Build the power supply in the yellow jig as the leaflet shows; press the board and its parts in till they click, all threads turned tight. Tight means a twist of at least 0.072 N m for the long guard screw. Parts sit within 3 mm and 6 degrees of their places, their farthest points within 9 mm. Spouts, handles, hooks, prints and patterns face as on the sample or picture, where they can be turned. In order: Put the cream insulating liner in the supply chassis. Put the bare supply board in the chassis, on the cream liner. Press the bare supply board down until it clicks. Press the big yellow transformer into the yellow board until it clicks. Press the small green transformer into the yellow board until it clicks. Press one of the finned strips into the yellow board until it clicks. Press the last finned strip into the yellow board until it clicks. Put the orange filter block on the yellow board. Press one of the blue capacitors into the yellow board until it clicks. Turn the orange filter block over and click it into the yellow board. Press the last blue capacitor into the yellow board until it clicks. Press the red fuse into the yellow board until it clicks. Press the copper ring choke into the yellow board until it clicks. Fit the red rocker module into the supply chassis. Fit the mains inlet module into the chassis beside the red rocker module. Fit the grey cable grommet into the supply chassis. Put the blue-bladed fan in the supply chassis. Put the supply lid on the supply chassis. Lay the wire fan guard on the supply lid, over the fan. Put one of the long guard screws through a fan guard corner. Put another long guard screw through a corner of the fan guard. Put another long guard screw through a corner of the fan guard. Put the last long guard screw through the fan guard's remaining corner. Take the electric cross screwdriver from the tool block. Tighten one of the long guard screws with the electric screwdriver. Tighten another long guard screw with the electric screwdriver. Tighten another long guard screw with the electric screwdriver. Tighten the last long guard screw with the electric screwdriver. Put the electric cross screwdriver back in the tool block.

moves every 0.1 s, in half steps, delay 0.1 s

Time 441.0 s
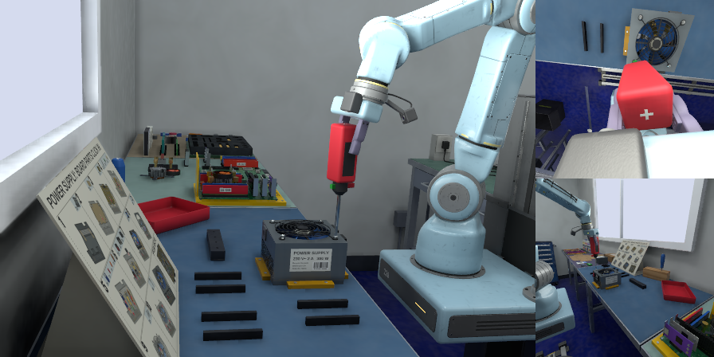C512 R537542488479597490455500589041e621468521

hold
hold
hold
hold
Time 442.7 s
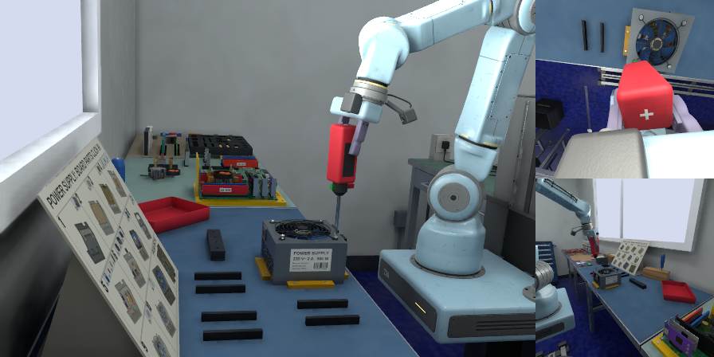C512 R537542488479597489453500588041e620468521

R499500503500496500500
R501500502500492500500
R501498502500492500500
R501496502500494500500
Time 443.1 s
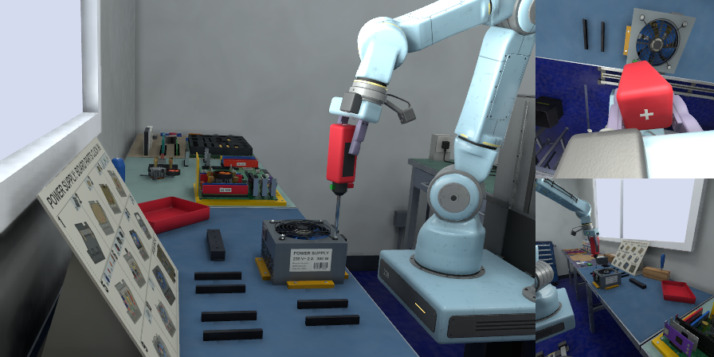C512 R537542488480597488451501587041e621468522

R500486500500496500500
R497476499
R483480497
R463488493501504502500
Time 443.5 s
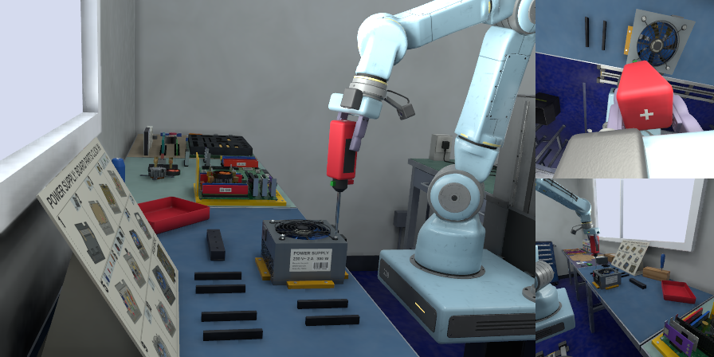C512 R537540488480597487448501585041e621468522

R439496489500506500500
R421498485500506500500
R413500485500508500500
R421500483
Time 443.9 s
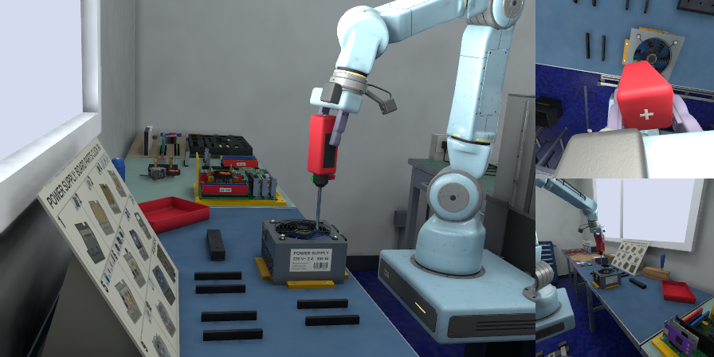C512 R525538486480597489451500587041e605466528

R442502486499504503500
R463506492501504502500
R485504496
R496500500
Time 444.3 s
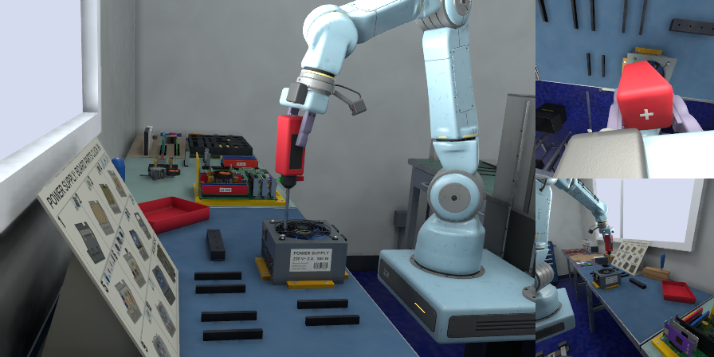C512 R512539483479597489454500589041e586468536

hold
hold
hold
hold
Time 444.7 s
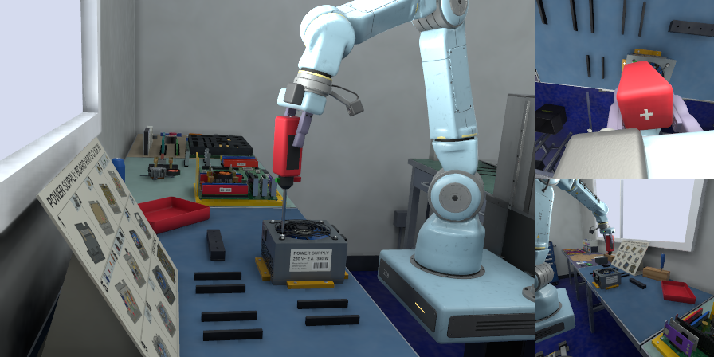C512 R511539483479597490454500589041e585468536

hold
R500504500
R500510500498500501500
R500512500
R501510502
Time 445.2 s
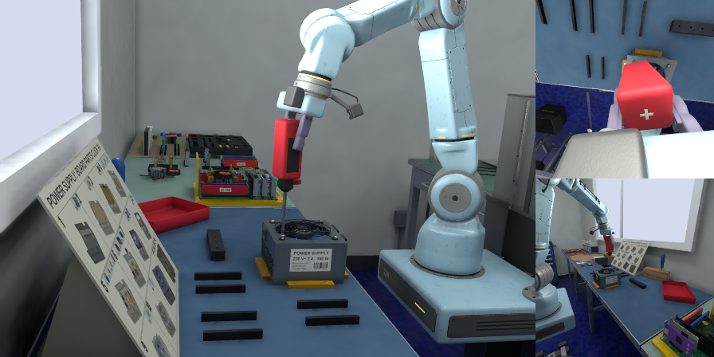C512 R511541483479597489454500589041e584468537

R500514500
R500518500
R498520501
hold
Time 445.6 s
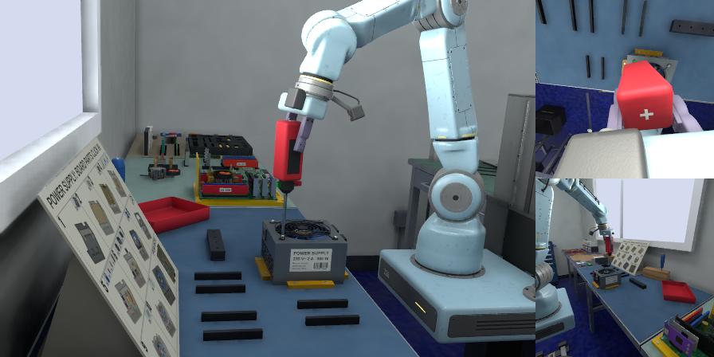C512 R512541483478597489454500589041e584468536

hold
hold
hold
hold
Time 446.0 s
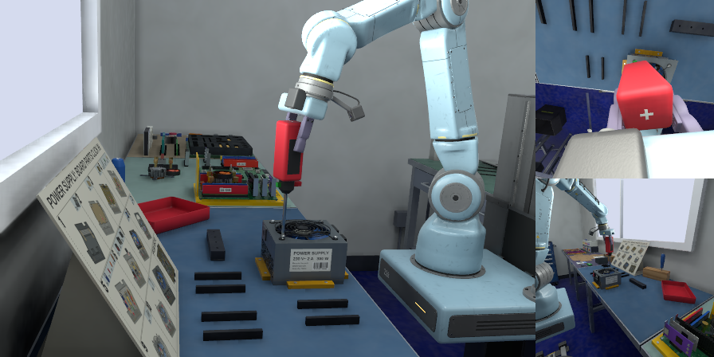C512 R512542483478597489454500589041e584468536

hold
hold
hold
hold
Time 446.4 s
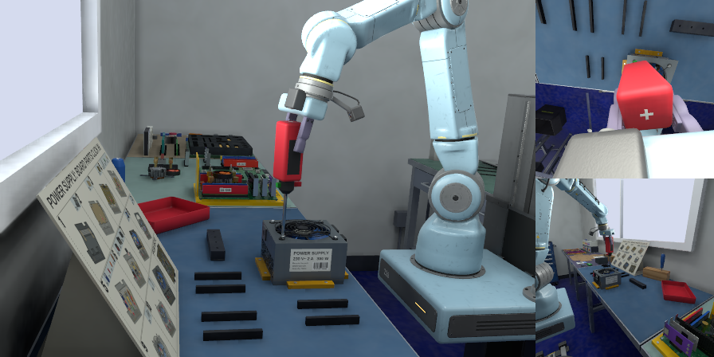C512 R512542483478597489454500589041e584468536

hold
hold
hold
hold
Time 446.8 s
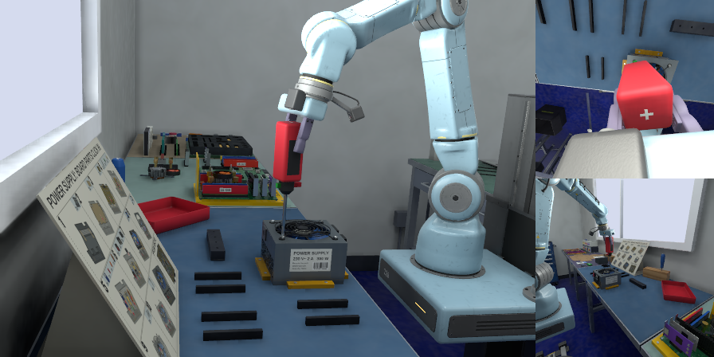C512 R512542483479597489454500589041e584468536

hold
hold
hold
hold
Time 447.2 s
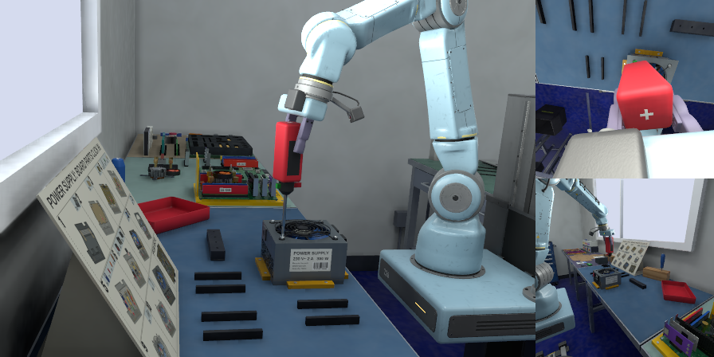C512 R512542483479597489454500589041e584468537

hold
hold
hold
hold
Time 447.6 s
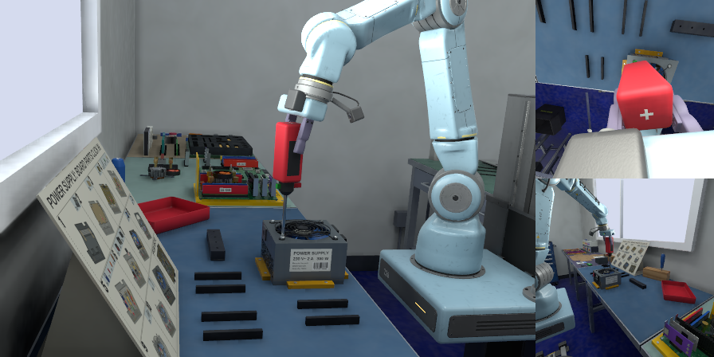C512 R512542483479597489453500588041e584468537

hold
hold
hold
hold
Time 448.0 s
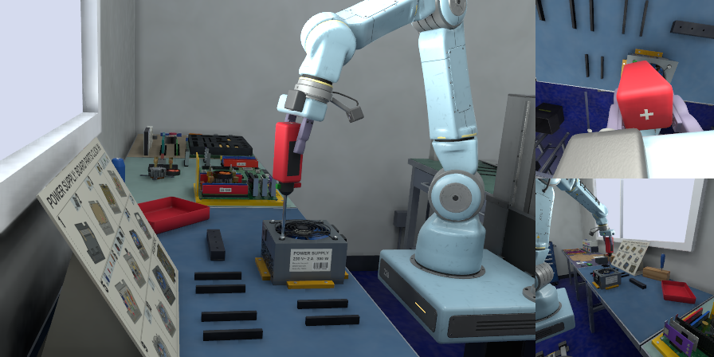C512 R512542483479597489453500588041e584469537

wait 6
R498512501
R498508501500502500500
R498502501500500500500
R499500503499496498500
R499500503500492500500
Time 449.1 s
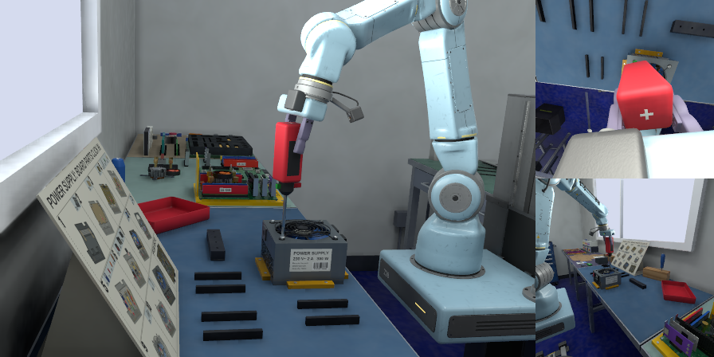C512 R512542483479597489453500588041e584469537

R501500502500492500500
R500496500501494502500
R500486500500496500500
R500476500
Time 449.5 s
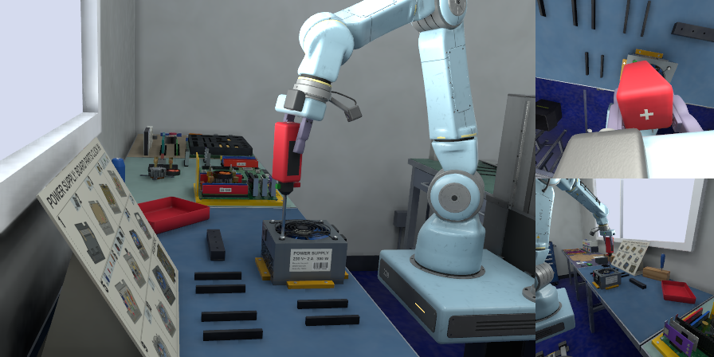C512 R511542484480597487448501586041e584469537

R498476501
R490482503501500502500
R472494507e469508515
R454500511500502500500e448514521
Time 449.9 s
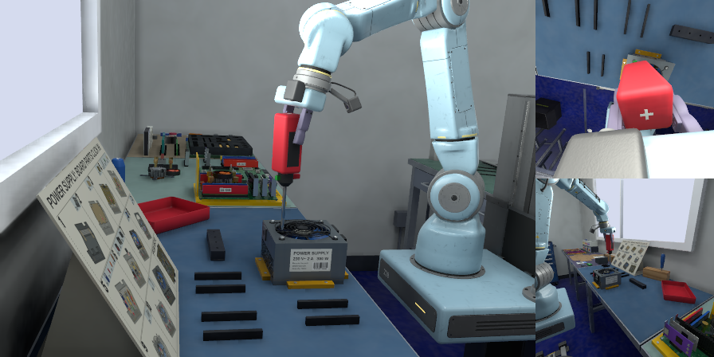C512 R511538484480597487448500585041e585468537

R438502514
R431502513
R421504516501502502500
R414504520
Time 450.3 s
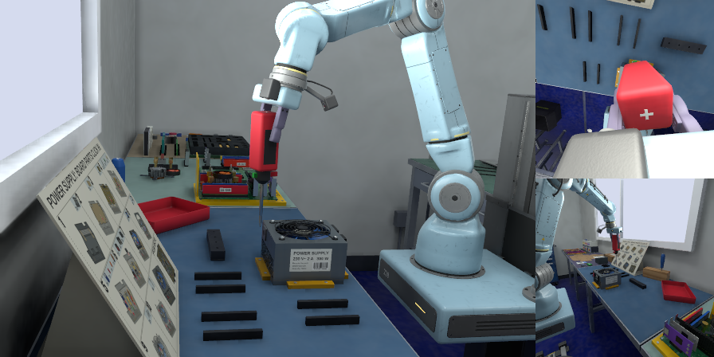C512 R499538487480597488448501586041e572472541

R408506520500504500500
R403506520
R398506523
R398506523499504503500
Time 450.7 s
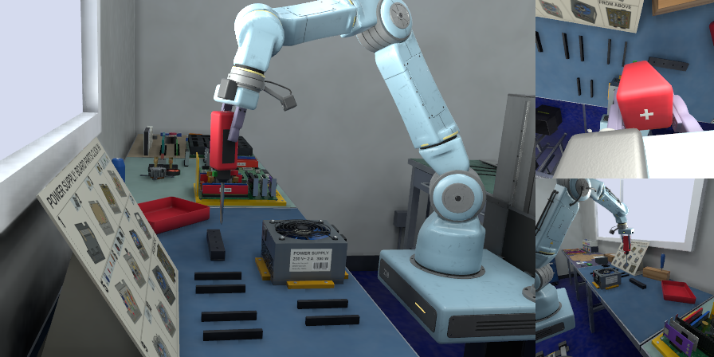C512 R479540491480597488450500587041e556480543

R400506522
R401504521500504500500
R405504519
R413504518501502502500
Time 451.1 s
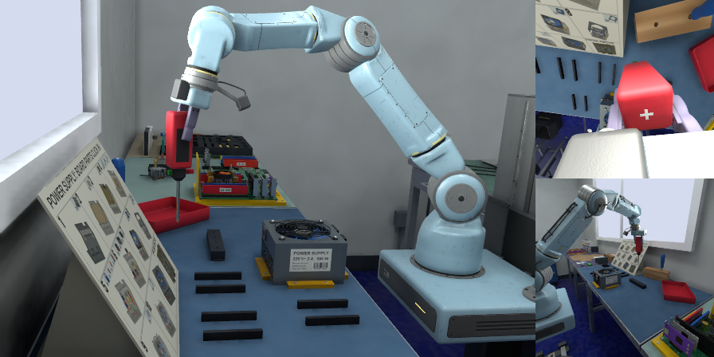C512 R457541497480597489452500588041e539492541

R421504516
R428504517499502503500
R442506513
R456506510500502500500
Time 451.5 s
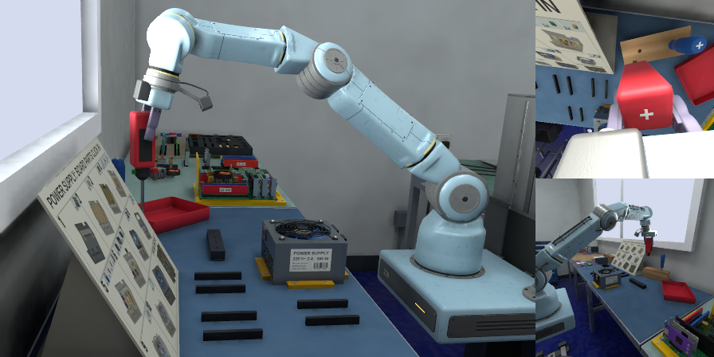C512 R439543501480597489453500588041e526507533

R473504504500502500500
R489502501
hold
hold
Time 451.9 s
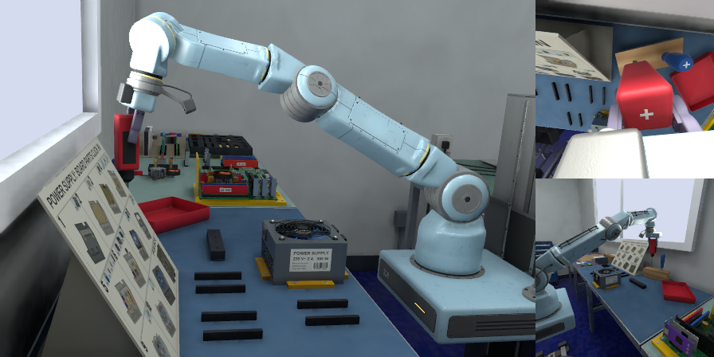C512 R433545502480597489454500589041e519517527

hold
hold
hold
R500502500
R500508500
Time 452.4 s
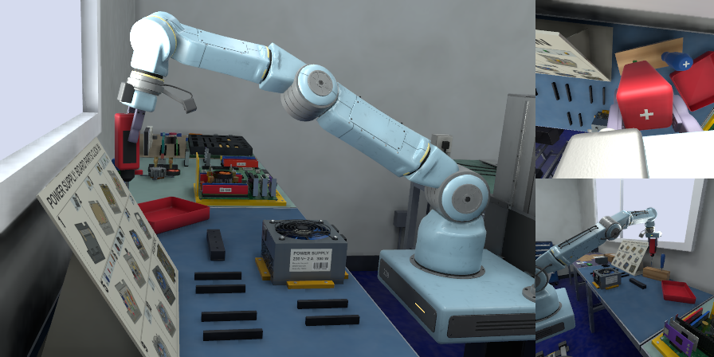C512 R433545502479597489454500589041e519517528

R501514502
R503518501
R501524502
R500528500
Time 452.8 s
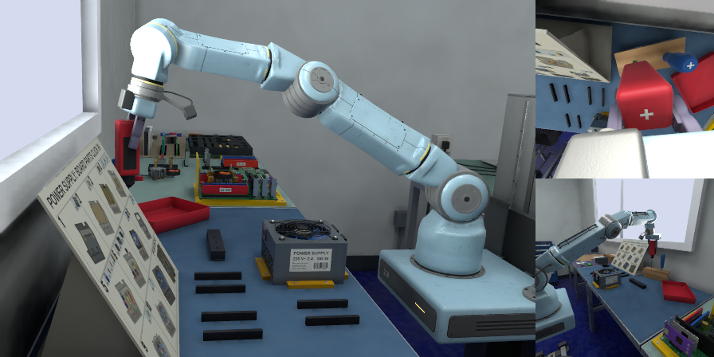C512 R433548502479597489454500589041e520515530

R502540499e499498525
R503550501
R500548500
R500534500
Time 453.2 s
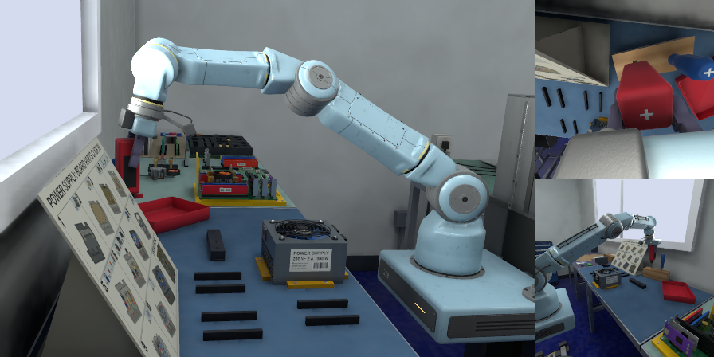C512 R433557502479597489454500589041e520515535

R500522500
R501514502
R500506500
hold
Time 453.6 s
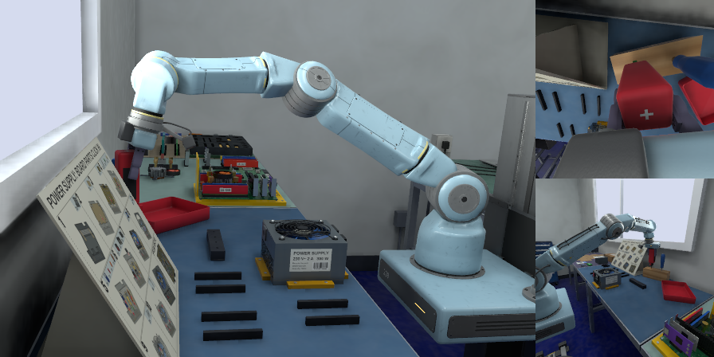C512 R433563502479597489454501589041e520515537

hold
R501502502500500500513
hold
hold
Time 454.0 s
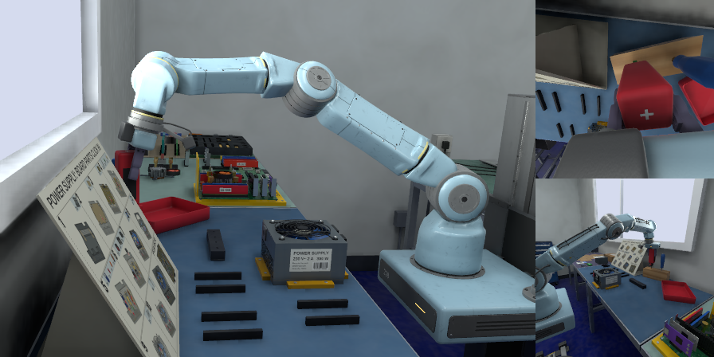C512 R433563502479597489454500589045e520515537

hold
hold
hold
R505486497
R511468495
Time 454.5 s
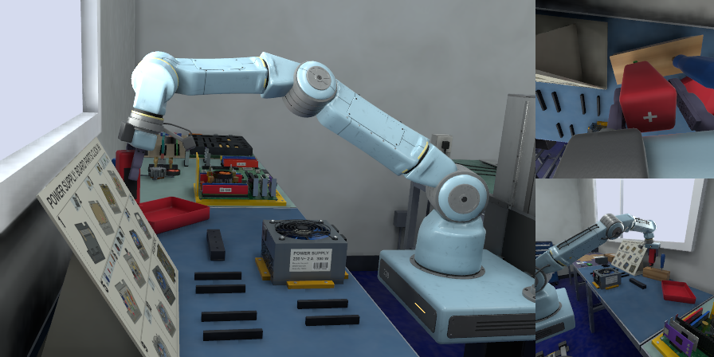C512 R433563502479597489454500589054e520515537

R515442499
R516426506
R517432507
R513448505
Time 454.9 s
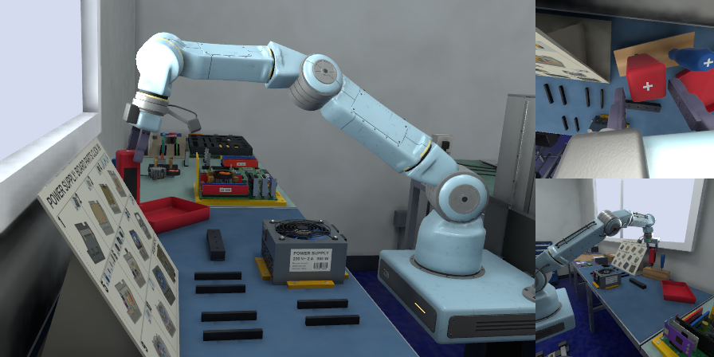C512 R436552502479597489454500589054e523511536

R506472504
hold
hold
hold
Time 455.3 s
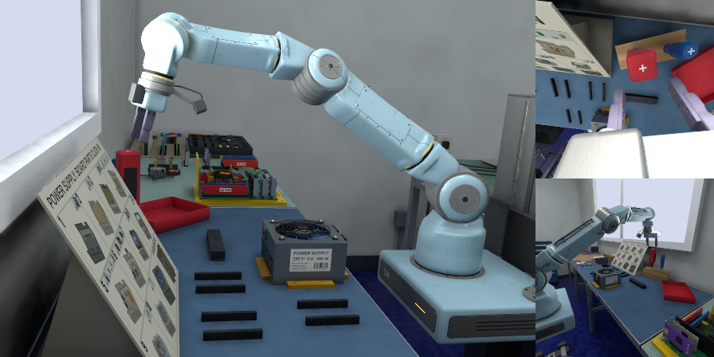C512 R438545503479597489454500589054e525508535

hold
hold
hold
hold
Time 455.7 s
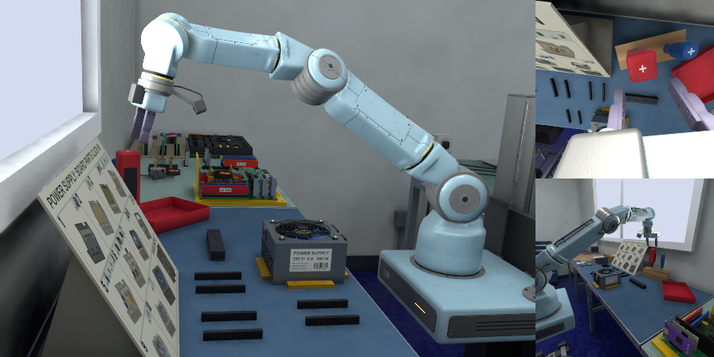C512 R438545503479597489454500589054e524508535

hold
hold
hold
hold
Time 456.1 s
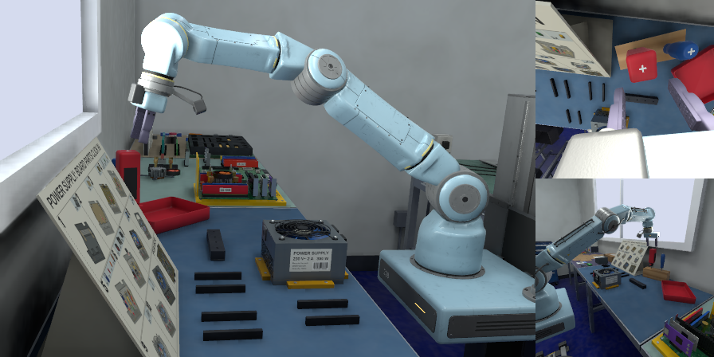C512 R438545503479597489454500589054e524508535

done
